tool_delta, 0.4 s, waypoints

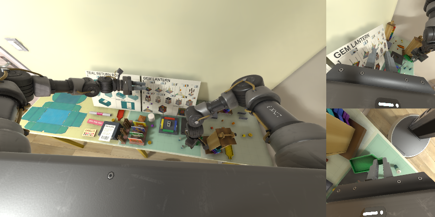R 196 728 179, 17 97 -15, -67 0 -74, 14. L -118 489 471, 94 28 22, 23 -1 -97, 25. Base. Camera 798, 0 85 53, 100 0 0

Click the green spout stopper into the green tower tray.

R535498516513500443486 L500500500 B500500500
